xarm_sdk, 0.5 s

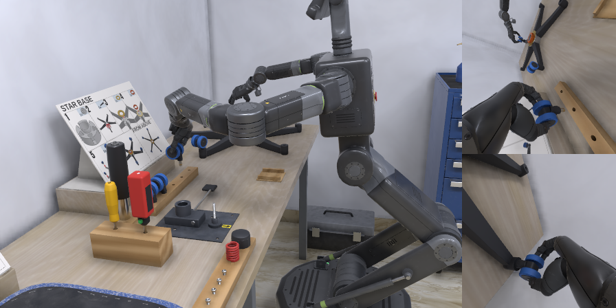R 579 -614 93, 17 -50 -85, 95 30 2, 41, tips 13 17 124, 24 73 125, 6 74 124, -10 43 56, -22 41 51. L 561 221 141, 45 0 -89, 1 100 0, 41, tips 15 -19 124, 23 -74 125, 6 -75 125, -10 -42 56, -22 -41 51. Base. Camera -66 1529 591, 30 -90 -32, -95 -30 -4
right.set_servo_cartesian([579.5, -613.6, 92.5, 178.9, 31.9, 106.7])
right.set_gripper_position(360)
right.move_thumb(13.3, 17.5, 124.0)
right.move_index(24.2, 72.6, 124.8)
right.move_middle(5.7, 73.6, 124.5)
right.move_ring(-10.2, 43.4, 55.8)
right.move_little(-21.9, 41.5, 50.7)
left.set_servo_cartesian([560.5, 221.4, 141.2, 179.9, 26.6, 179.5])
left.set_gripper_position(360)
left.move_thumb(14.9, -18.8, 124.1)
left.move_index(23.2, -74.4, 125.3)
left.move_middle(5.7, -74.6, 125.0)
left.move_ring(-9.9, -42.1, 56.2)
left.move_little(-21.7, -41.3, 50.8)
base.move(0.0, 0.0, 0.0)

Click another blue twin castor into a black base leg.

right.set_servo_cartesian([575.9, -615.2, 91.8, 178.8, 31.8, 105.8])
right.set_gripper_position(228)
right.move_thumb(18.2, 56.0, 111.0)
right.move_index(22.1, 54.6, 120.0)
right.move_middle(5.4, 55.8, 118.6)
right.move_ring(-10.4, 43.1, 55.4)
right.move_little(-21.5, 41.5, 50.7)
left.set_servo_cartesian([560.3, 221.4, 141.6, 179.9, 26.6, 179.5])
left.set_gripper_position(232)
left.move_thumb(18.2, -55.3, 111.5)
left.move_index(21.5, -54.4, 120.1)
left.move_middle(5.3, -55.6, 118.0)
left.move_ring(-10.4, -41.6, 56.8)
left.move_little(-21.3, -41.3, 50.8)
base.move(-0.1, 0.0, 0.0)
